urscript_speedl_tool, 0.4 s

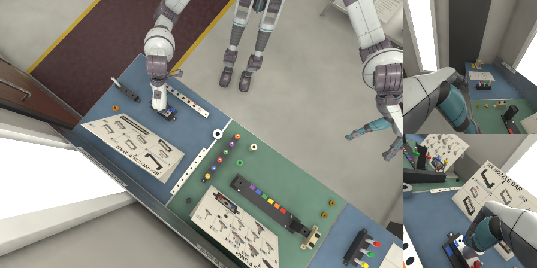R -200 1054 337, 0 100 1, -20 1 -98, 0, tips 21 47 153, 25 70 155, 9 56 78. L 602 777 99, -31 77 -56, -87 0 49, 119, tips 21 14 152, 30 -130 154, 6 -130 154. Base. Camera 2014, -1 98 18, 100 1 0

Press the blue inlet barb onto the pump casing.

speedl(in_tool([0.000, 0.000, 0.000, 0.00, 0.00, 0.00]), a=5) # right
rq_move(255) # right
set_thumb([0.005, -0.001, 0.001]) # right
set_index([0.000, 0.000, 0.000]) # right
set_middle([0.000, 0.000, 0.000]) # right
speedl(in_tool([0.000, 0.000, 0.000, 0.00, 0.00, 0.00]), a=5) # left
rq_move(0) # left
set_thumb([0.000, 0.000, 0.000]) # left
set_index([0.000, 0.000, 0.000]) # left
set_middle([0.000, 0.000, 0.000]) # left
set_base([0.000, 0.000, 0.000])
